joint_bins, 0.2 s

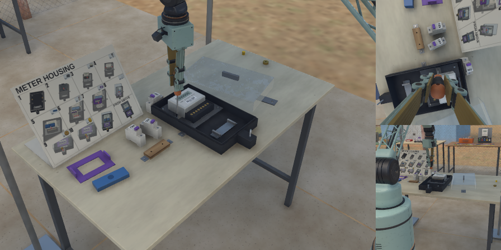R joints -5 47 80 0 53 116, 936 77 188, 0 0 -100, 94 -35 0, 31. Torso joints 157. Camera 82 963 966, 52 -58 -62, -74 -67 0

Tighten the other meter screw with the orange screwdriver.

128 128 128 128 128 92 32 128
